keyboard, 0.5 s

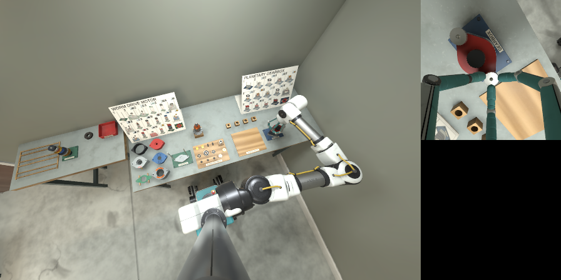R 441 905 433, 0 100 0, -76 0 -65, 19, tips 0 -16 198, 13 12 198, -11 7 198. Base. Camera 1009, -1 93 36, 100 1 0

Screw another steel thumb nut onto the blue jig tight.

> f3 q23 x16 thumb 0 3 -1 index -5 -6 -2 middle 3 -4 -1
